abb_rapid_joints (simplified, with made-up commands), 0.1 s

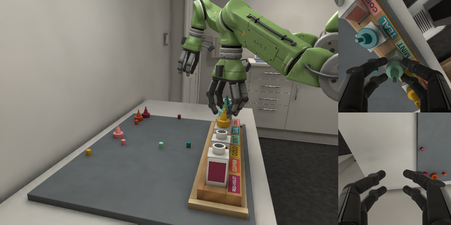R joints 22 9 76 34 133 131 31, 590 -396 206, 23 -8 -97, 16 99 -4, 33, tips 18 -24 146, 18 24 146, -18 24 147, -18 -25 147. L joints -37 -18 83 52 108 162 105, 407 -44 146, 0 0 -100, -78 63 0, 26, tips 19 21 147, 18 -21 147, -18 -21 146, -18 21 147. Torso joints 739. Base. Camera 403 651 355, 23 -92 -31, -97 -25 2
T_ROB_R: MoveAbsJ [21.5,8.6,75.7,33.8,133.3,130.5,30.5], v10, fine, tool0;
T_ROB_R: g_MoveTo 33.0;
T_ROB_R: Set_thumb [18.3,-24.5,146.4];
T_ROB_R: Set_index [18.4,24.5,146.3];
T_ROB_R: Set_middle [-18.4,24.5,146.8];
T_ROB_R: Set_ring [-18.4,-24.8,146.7];
T_ROB_L: MoveAbsJ [-36.7,-17.8,83.1,52.3,107.6,161.6,105.5], v10, fine, tool0;
T_ROB_L: g_MoveTo 26.4;
T_ROB_L: Set_thumb [18.6,21.0,146.7];
T_ROB_L: Set_index [18.4,-21.4,146.6];
T_ROB_L: Set_middle [-18.4,-21.3,146.3];
T_ROB_L: Set_ring [-18.4,21.0,146.7];
Set_torso [739.3];
Set_base [0.0,0.0,0.0];

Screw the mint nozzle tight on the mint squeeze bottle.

T_ROB_R: g_MoveTo 32.9;
T_ROB_R: Set_thumb [18.2,-24.8,146.3];
T_ROB_R: Set_index [18.4,24.9,146.6];
T_ROB_R: Set_middle [-18.4,24.9,146.9];
T_ROB_R: Set_ring [-18.4,-25.2,146.9];
T_ROB_L: MoveAbsJ [-36.7,-17.8,82.6,53.1,107.6,161.7,106.5], v40, fine, tool0;
T_ROB_L: g_MoveTo 26.2;
T_ROB_L: Set_thumb [18.6,20.9,146.7];
T_ROB_L: Set_index [18.4,-21.2,146.6];
T_ROB_L: Set_middle [-18.4,-21.2,146.3];
T_ROB_L: Set_ring [-18.4,20.9,146.8];
